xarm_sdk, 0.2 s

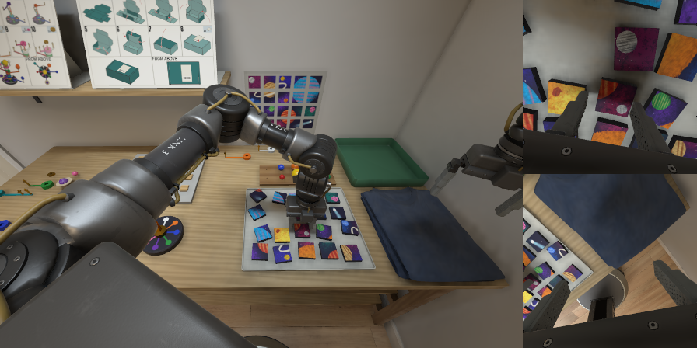R 589 -233 270, 0 0 -100, 0 -100 0, 110. L 500 95 46, 0 0 -100, 45 -89 0, 56. Base. Head 29 43. Camera 123 39 609, 64 35 -68, 48 -88 0
right.set_servo_cartesian([589.1, -233.1, 270.3, -180.0, 0.1, 0.0])
right.set_gripper_position(850)
left.set_servo_cartesian([499.8, 95.2, 46.4, -179.7, 0.1, 26.8])
left.set_gripper_position(432)
base.move(0.0, 0.0, 0.0)
head.move(28.6, 43.0)

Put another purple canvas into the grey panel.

right.set_servo_cartesian([589.0, -232.5, 270.5, -180.0, 0.0, 0.0])
left.set_servo_cartesian([499.8, 87.1, 43.2, -180.0, 0.1, 26.7])
